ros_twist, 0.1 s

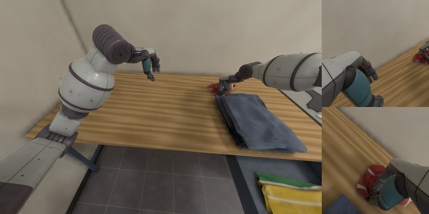R 935 -392 826, -4 -1 -100, 98 21 -4, 0, tips 21 43 154, 31 62 155, 6 63 155. L 741 85 1062, 25 -26 -93, -93 20 -30, 45, tips 22 -25 153, 30 -91 155, 5 -91 155. Base. Head 5 45. Camera 235 7 1328, 70 6 -71, 9 -100 0

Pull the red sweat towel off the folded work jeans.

right_twist: {linear: {x: 0.006, y: 0.006, z: 0.032}, angular: {x: 0.00, y: 0.00, z: 0.00}}
right_gripper: {position: 0.000}
right_thumb: {thumb_x: 0.000, thumb_y: 0.000, thumb_z: 0.000}
right_index: {index_x: 0.000, index_y: 0.000, index_z: 0.000}
right_middle: {middle_x: 0.000, middle_y: 0.000, middle_z: 0.000}
left_twist: {linear: {x: 0.000, y: 0.000, z: 0.000}, angular: {x: 0.00, y: 0.00, z: 0.00}}
left_gripper: {position: 0.045}
left_thumb: {thumb_x: 0.000, thumb_y: 0.000, thumb_z: 0.000}
left_index: {index_x: 0.000, index_y: 0.000, index_z: 0.000}
left_middle: {middle_x: 0.000, middle_y: 0.000, middle_z: 0.000}
cmd_vel: {linear: {x: 0.000, y: 0.000}, angular: {z: 0.00}}
head: {pan: 0.00, tilt: 0.00}
